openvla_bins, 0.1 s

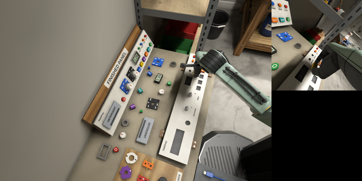R 309 -96 868, 10 50 86, 26 -85 46, 9, tips 19 37 148, 21 75 150, 8 54 76, -13 52 67. Camera 1646, -10 -51 -85

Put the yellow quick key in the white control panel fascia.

132 136 124 129 131 134 0 128 128 128 128 128 128 128 128 128 128 128 128
